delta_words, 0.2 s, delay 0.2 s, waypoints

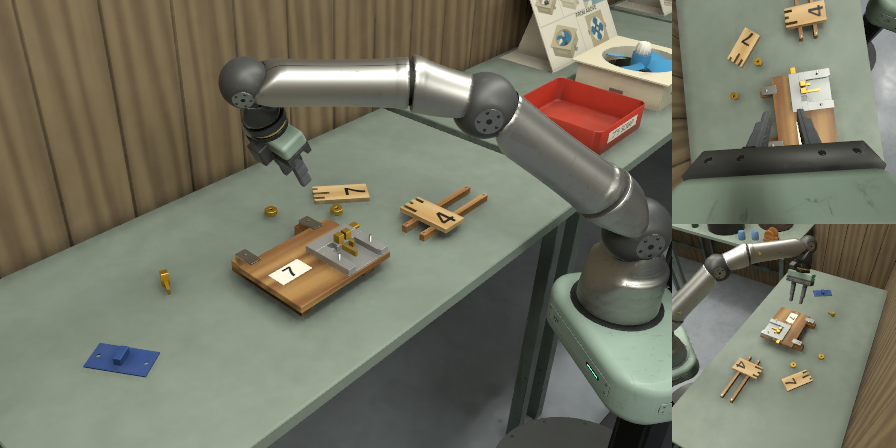R -70 613 1101, 29 88 37, 68 7 -73, 36. Base. Camera 1641, 0 55 84, 100 0 0

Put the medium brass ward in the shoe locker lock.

R left 89 down 11 near 19 tipnear 11 cw 5 tipleft 20 B500500500
